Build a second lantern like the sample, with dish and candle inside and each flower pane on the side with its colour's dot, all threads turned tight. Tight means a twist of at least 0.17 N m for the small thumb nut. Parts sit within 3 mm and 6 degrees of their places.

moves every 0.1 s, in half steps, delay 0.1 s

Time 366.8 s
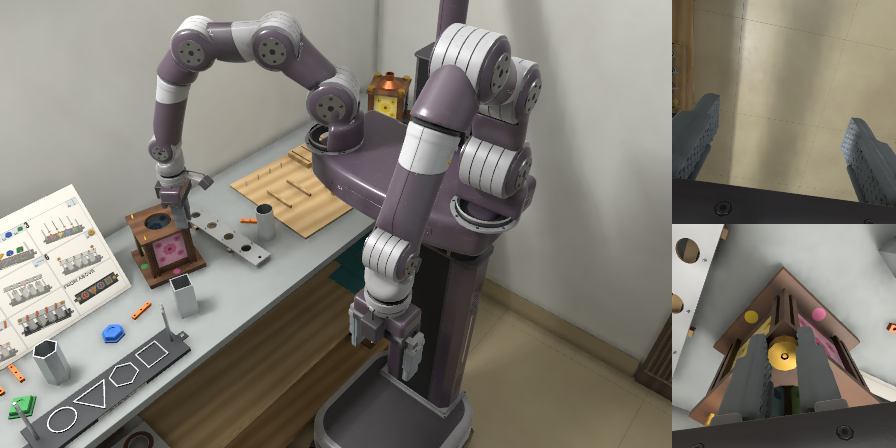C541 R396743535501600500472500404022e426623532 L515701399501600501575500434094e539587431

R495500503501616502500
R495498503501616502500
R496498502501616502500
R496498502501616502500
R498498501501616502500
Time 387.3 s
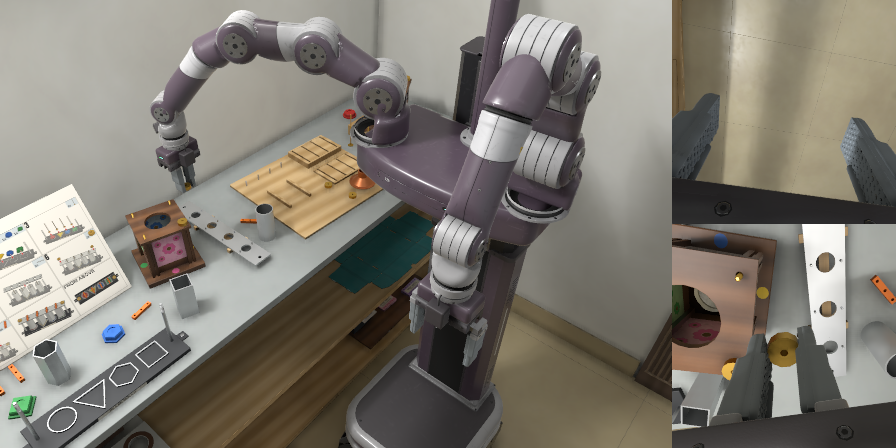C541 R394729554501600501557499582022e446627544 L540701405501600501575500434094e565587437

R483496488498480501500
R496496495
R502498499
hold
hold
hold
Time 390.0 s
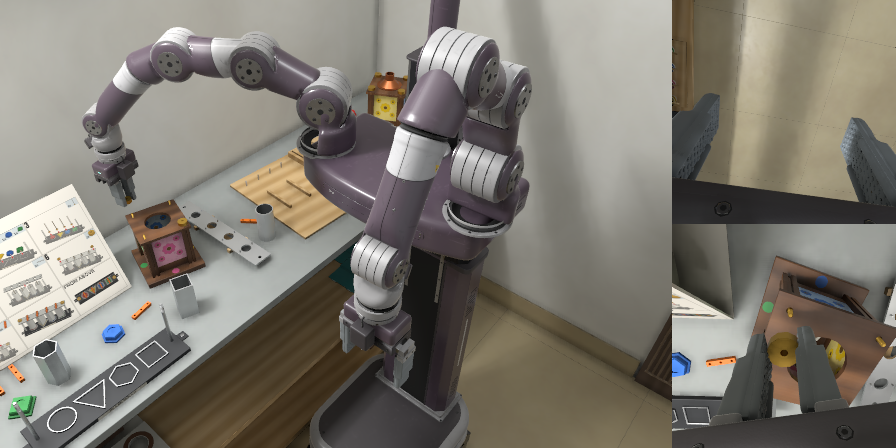C541 R361729541501600500549499587022e416629533 L511701395501600501575499434094e536587427

hold
R503514507501504502500
R497532512501506502500 L500500500
R497536512501506502500
R499530507
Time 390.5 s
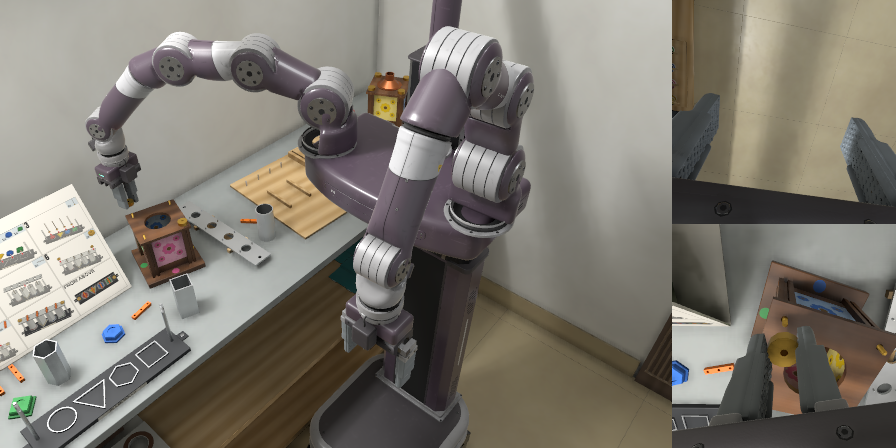C541 R361735543500600500552500585022e415633534 L511701396501600501575500434094e536587427

R502522504501502502500
R505514502
R504504500501500502500
hold
R502498499
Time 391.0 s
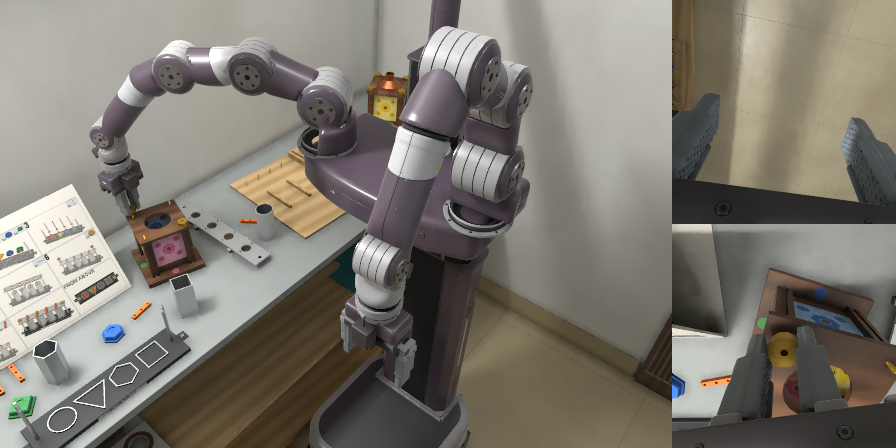C541 R361738544499600501553500585022e414636534 L511701396501600501575500434094e536587427

hold
hold
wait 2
R503498501
R504500500
R506502499
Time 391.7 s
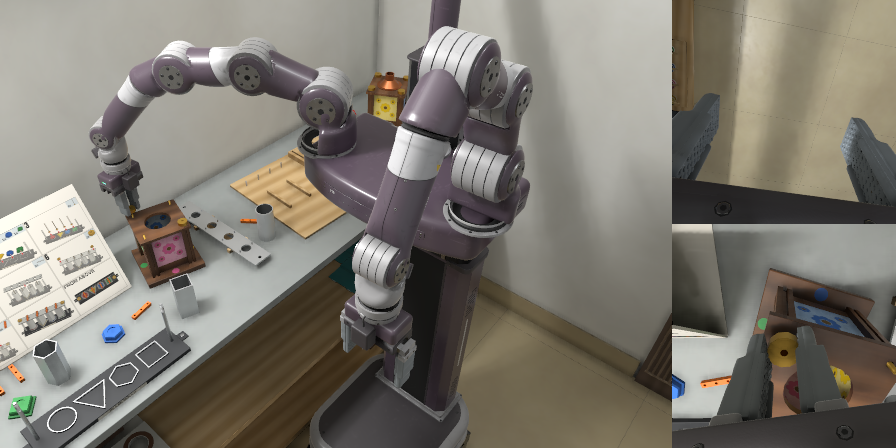C541 R361739544499600501553500585022e414637534 L511701396501600501575500434094e536587427

R505502497
R504502498
R502502499
R503504501
hold
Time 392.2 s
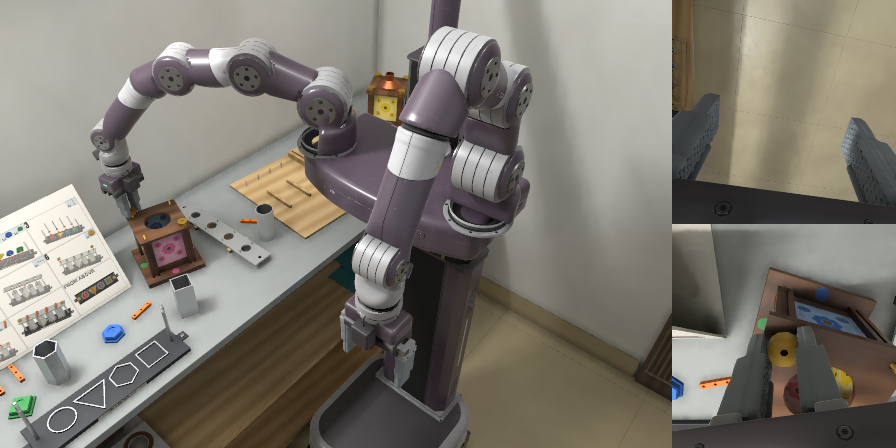C541 R361740544499600501553500585022e414638534 L511701396501600501575500434094e536587427

hold
hold
R504502500
R504506500500508500500
R504504500500548500500
R504500500500590500500
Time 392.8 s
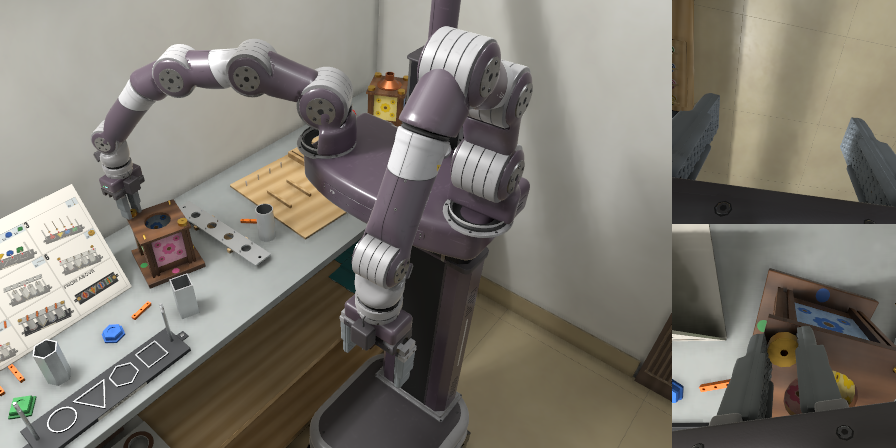C541 R361742544499600501559500581022e414639534 L511701396501600501575500434094e536587427

R504500500500610500500
R504500500500614500500
R504500500500614500500
R504500498500614500500
R504500498500614500500
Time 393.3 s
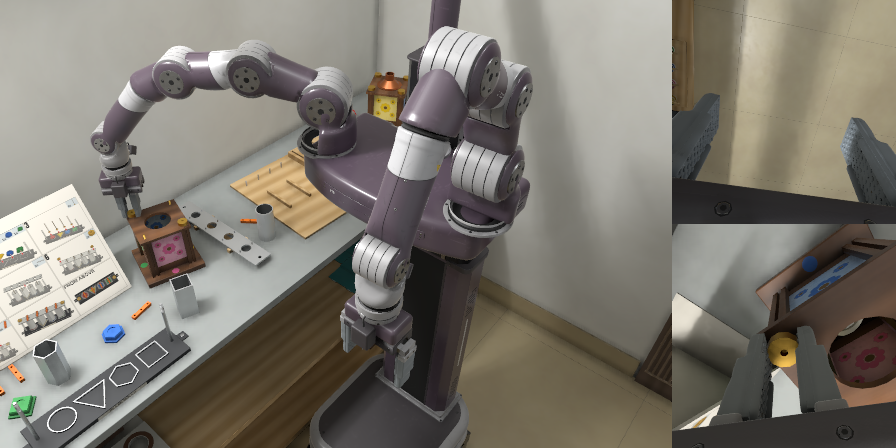C541 R361742544500600501599500488022e414639534 L511701396501600501575500434094e536587427

R502500499500612500500
R502500499500612500500
R502500499500612500500
R502500499500616500500
R503500501501616502500
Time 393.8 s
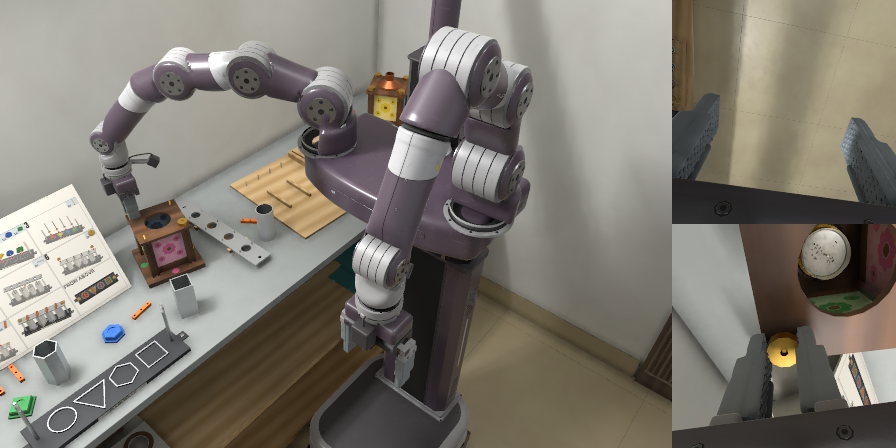C541 R362742544501600501536500407022e414640534 L511701396501600501575500434094e536587427

R501500502501614502500
R501500502500612500500
R501500502500614500500
R501500502500612500500
R501500502501614502500
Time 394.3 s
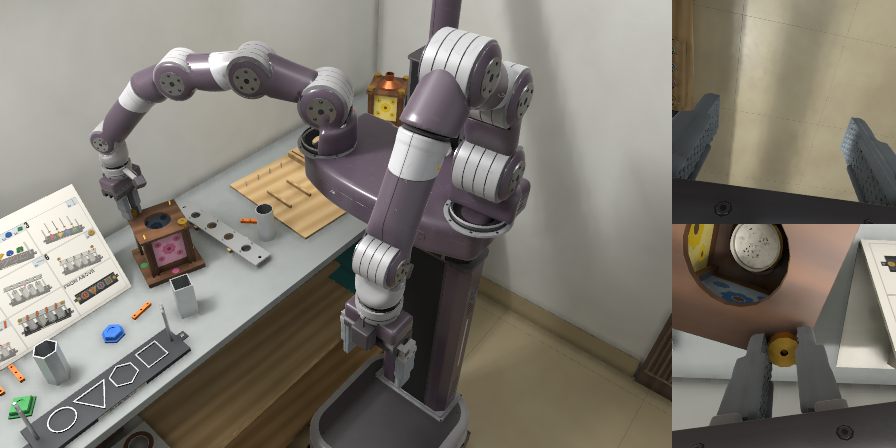C541 R362742543501600499433500425022e414640535 L511701395501600501575500434094e536587427

R503500501501614502500
R504500503500614500500
R504500503500614500500
R504500503501614502500
R504500503500612500500
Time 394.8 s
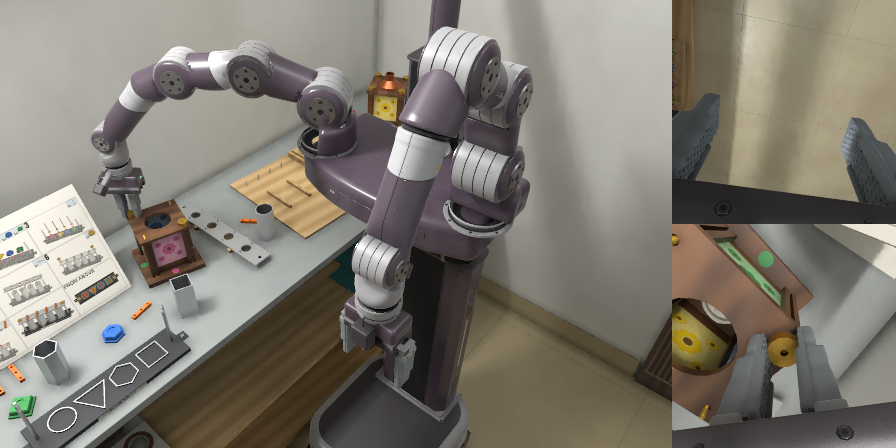C541 R361742543500600499403500525022e414640535 L511701395501600501575500434094e536587427

R504500503500612500500
R504500503502612499500
R505500502500614500500
R505500502501606502500
R505498502502564499500
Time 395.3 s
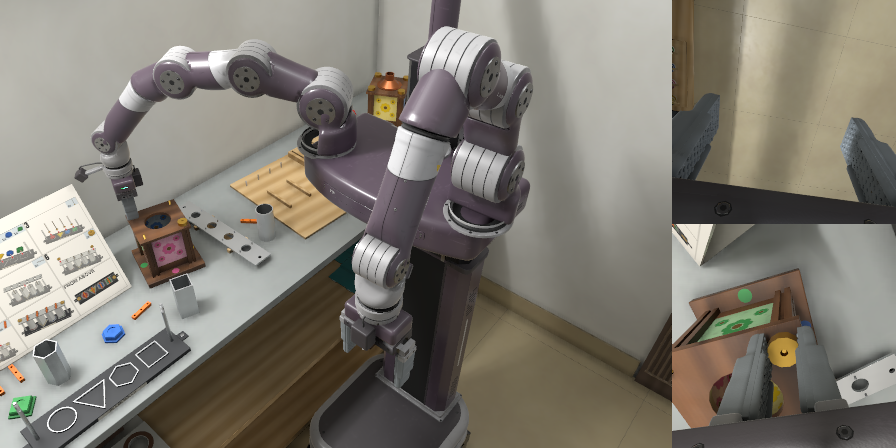C541 R361742544499600500476500597022e414639535 L511701396501600501575500434094e536587427

hold
R504498500500504500500
hold
hold
R504498500501492497511
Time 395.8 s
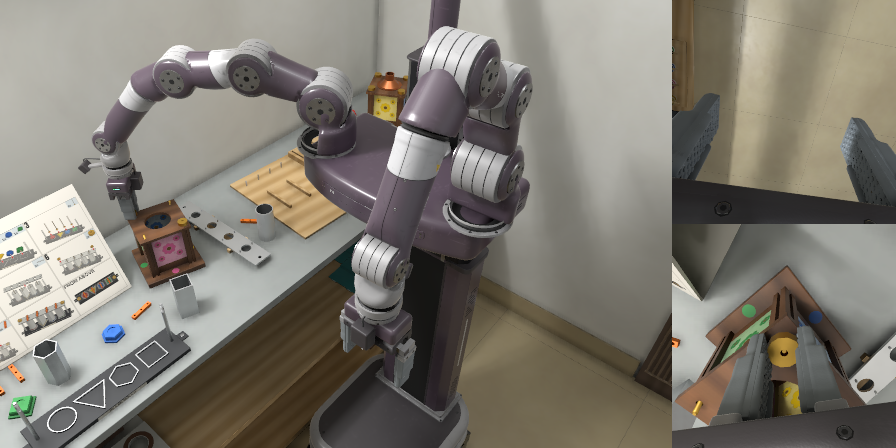C541 R361742544499600500496500600022e414639535 L511701396501600501575500434094e536587427

R504498500501478497500
R503496501500440500500
R503496501500404500500
R503498501500388500500
R502498499500386500500
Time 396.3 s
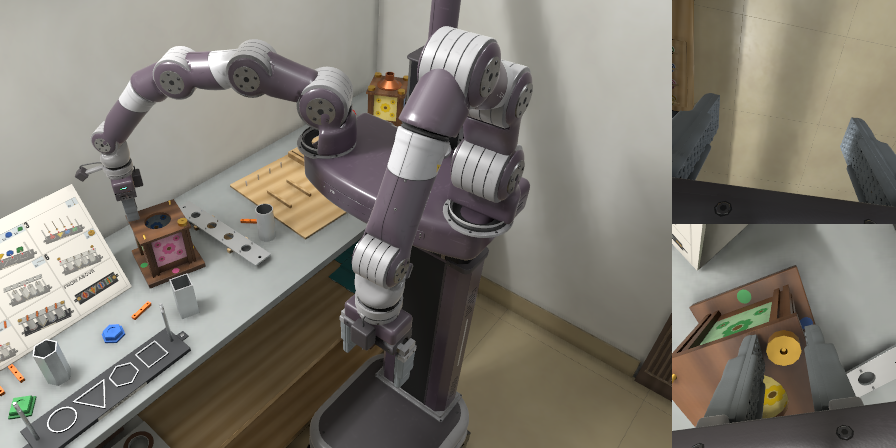C541 R362742544500600501445499583033e414640534 L511701396501600501575500434094e536587427

R502498499500384500500
R503496501500384500500
R503496501500384500500
R503498501499386498500
R503498501499384498500
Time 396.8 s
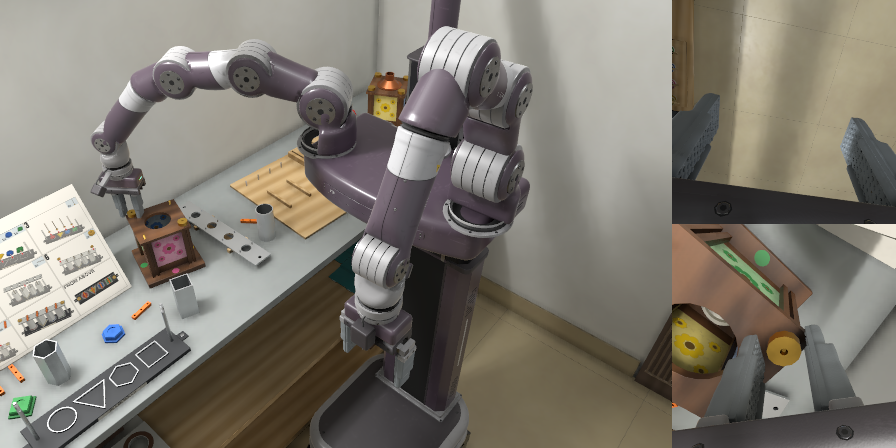C541 R361742544500600501401500488033e414640534 L511701396501600501575500434094e536587427

R504498500500386500500
R504496500500386500500
R502496499500386500500
R502498499500384500500
R503498501500384500500
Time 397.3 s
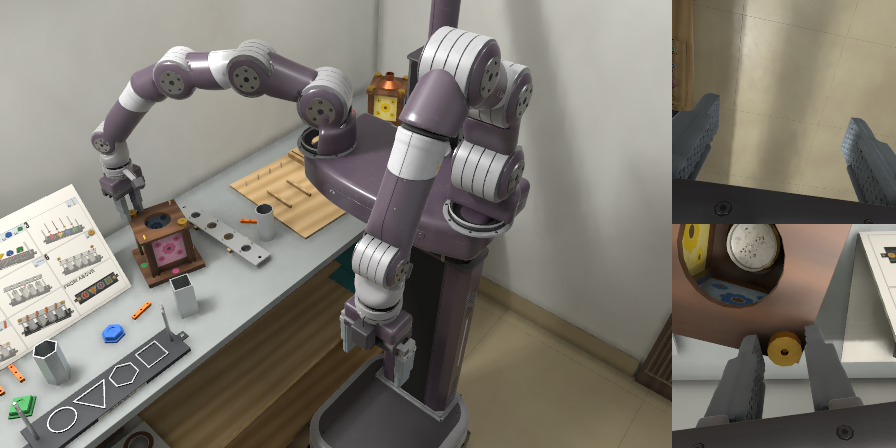C541 R361742544500600500467500406033e414640534 L511701396501600501575500434094e536587427

R503498501500386500500
R503496501500388500500
R504498500500384500500
R504498500500384500500
R502496499500386500500
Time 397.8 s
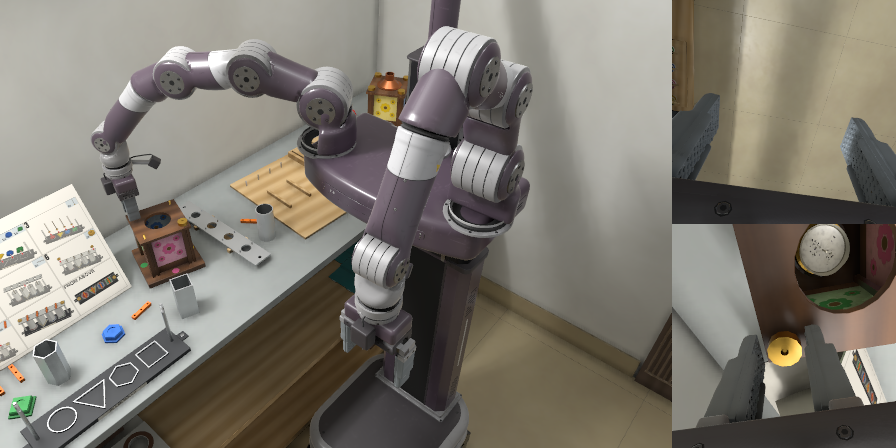C541 R362742544500600500570500428033e414640535 L511701396501600501575500434094e536587427

R502496499500386500500
R503498501500384500500
R503498501500386500500
R503498501500386500500
R503498501501386502500
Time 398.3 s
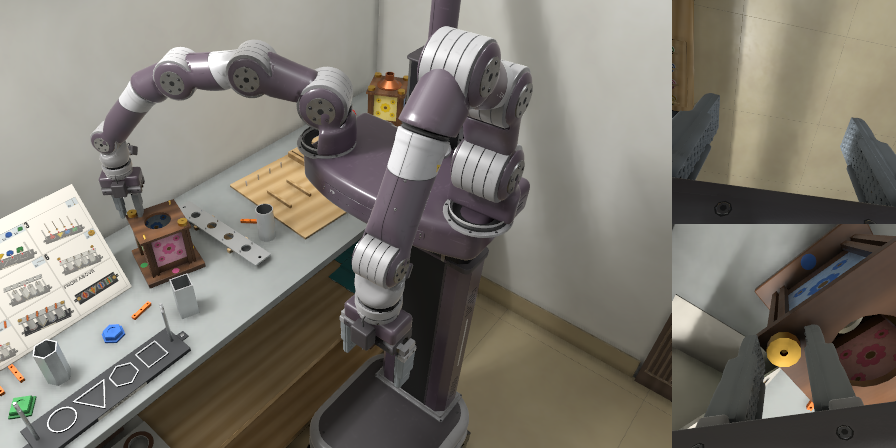C541 R361742544500600500596500529033e414640535 L511701396501600501575500434094e536587427

R502496499501384502500
R504496498500394500500
R504498500500434500500
R503498501
R503496501500498500500
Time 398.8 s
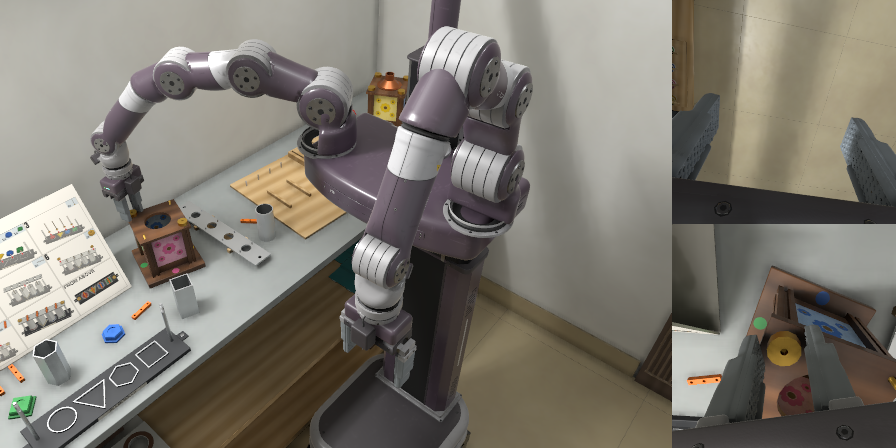C541 R362742544500600501541499591033e414640534 L511701396501600501575500434094e536587427

hold
R503498501500508500467
R502498499500550500500
R502498499500594500500
R504498500500614500500
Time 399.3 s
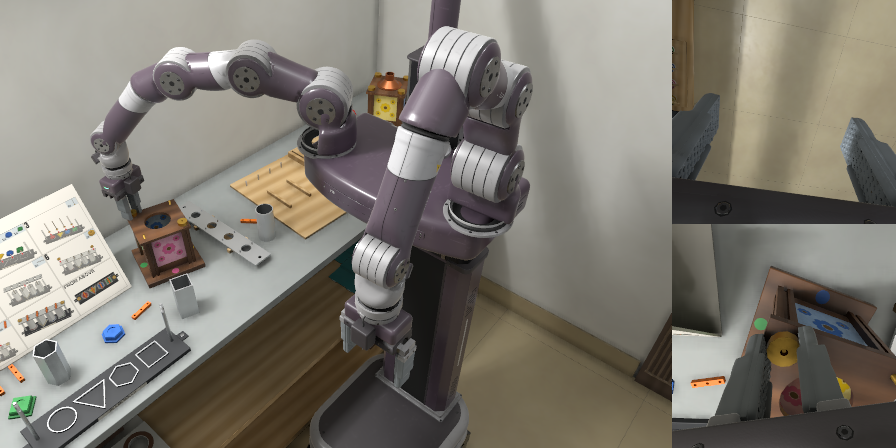C541 R361742544500600501563499578023e414640534 L511701396501600501575500434094e536587427

R504498500501618502500
R504498500501616502500
R504498500500616500500
R504498500500616500500
R504498500500616500500
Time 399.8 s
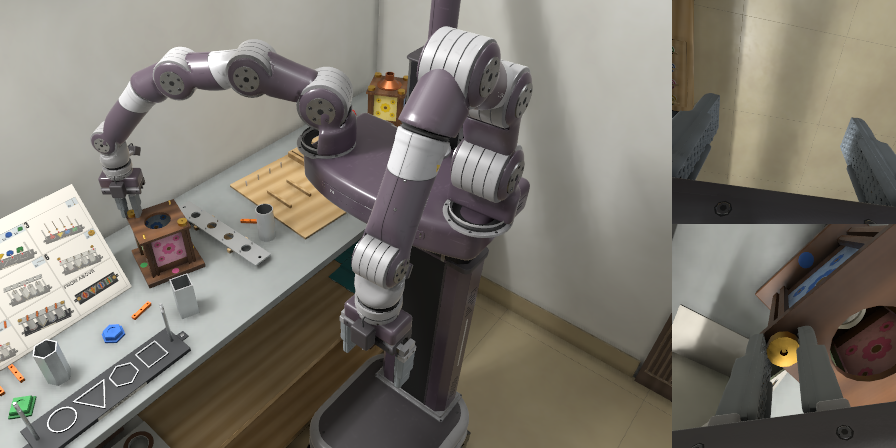C541 R361742544500600501597500477023e414640534 L511701396501600501575500434094e536587427

R504498498498616501500
R504498498498618501500
R504498500500616500500
R504498500500616500500
R504498500500614500500
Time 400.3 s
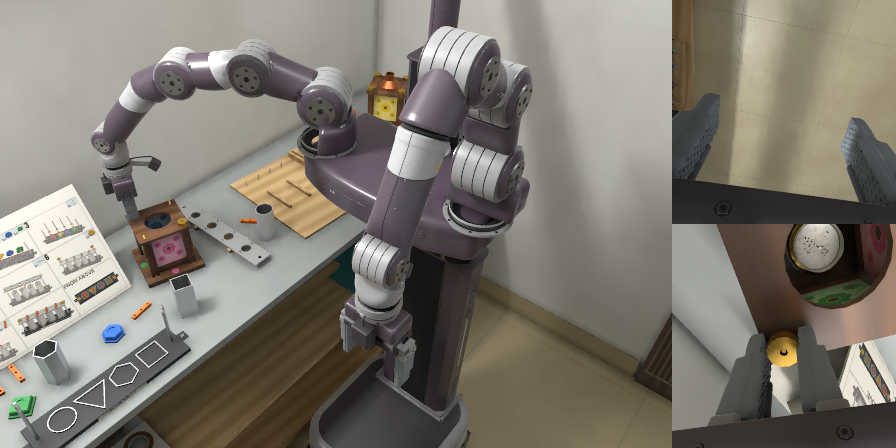C541 R361742544500600500522500402023e414640535 L511701396501600501575500434094e536587427

R504498500500616500500
R504498500500616500500
R504498500500618500500
R504498500500614500500
R504498500500614500500
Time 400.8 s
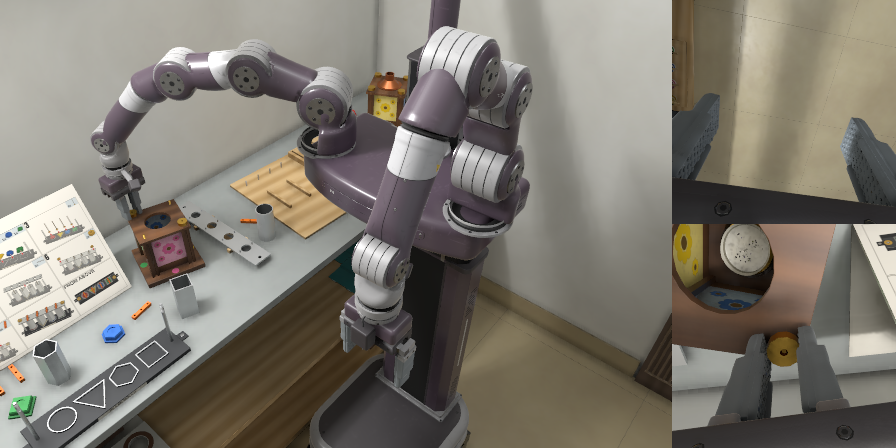C541 R361742544500600500422500438023e414640535 L511701396501600501575500434094e536587427

R504498500500616500500
R504498500500618500500
R504498500500616500500
R504498500500614500500
R504498500500616500500
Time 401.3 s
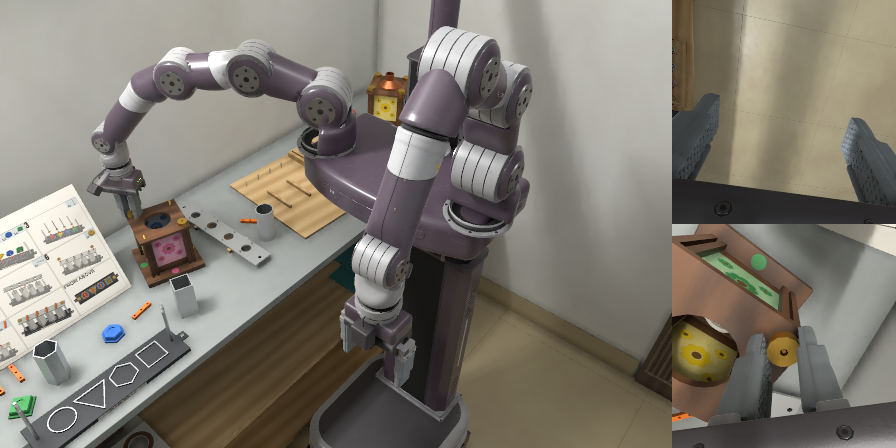C541 R361742544500600500409500542023e414640535 L511701396501600501575500434094e536587427

R504498500502618499500
R504498500502616499500
R504498498500608500500
R504498498501566502500
hold
